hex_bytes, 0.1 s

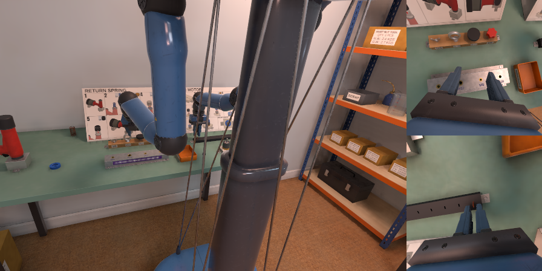R 5 559 1170, 0 100 0, -93 0 -37, 13. L -284 463 936, -3 87 50, 100 0 7, 58. Base. Camera 603, 3 43 90, 100 -8 0

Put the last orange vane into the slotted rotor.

8007FE80C800800800DBB800800800800800800615800800800
